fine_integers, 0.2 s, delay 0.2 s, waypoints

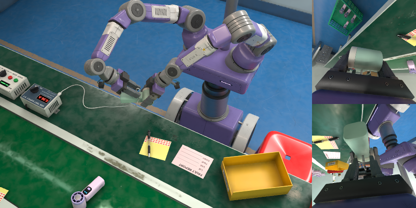R 480 -207 904, -37 60 -71, -85 -52 0, 34. L 463 -181 860, 33 -52 -79, 85 53 1, 72. Camera 1239 383 1983, -53 -34 -77, -51 86 -4
47985,-20661,90421,-22716,12719,9378,3363,46275,-18081,85954,12300,22128,-4139,7202

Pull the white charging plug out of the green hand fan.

47961,-20612,90322,-22704,12658,9519,0,46276,-18059,86018,12146,22203,-4059,6243
